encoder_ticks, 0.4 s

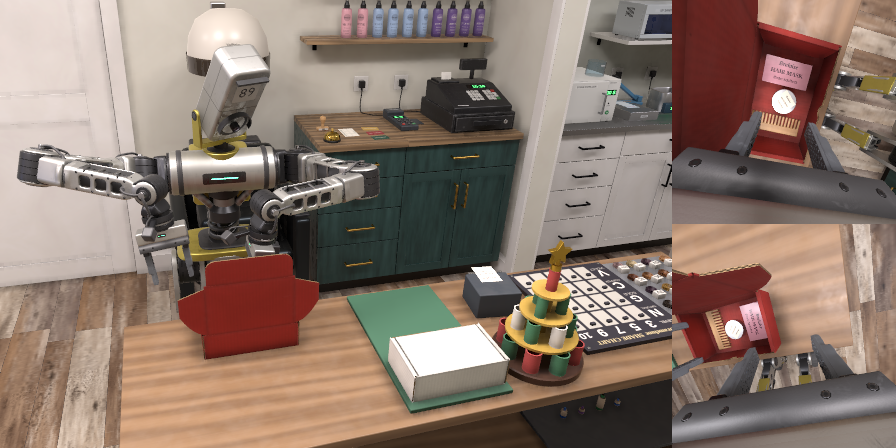R joints 122 48 -110 116 105 -73 64, 415 -153 183, 17 14 -97, 2 -99 -14, 70. L joints 101 25 -93 96 103 -81 -18, 439 31 147, 1 -17 -99, -100 -3 0, 58. Torso joints 403. Base. Camera 1635 -110 906, -86 25 -44, 26 97 3
3438,2597,795,3370,3248,1213,2778,70,3196,2338,986,3144,3218,1129,1845,58,403,0,0,2048

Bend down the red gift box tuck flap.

3438,2597,795,3370,3248,1213,2777,70,3257,2435,1081,3119,3339,1083,1761,52,403,0,0,2048
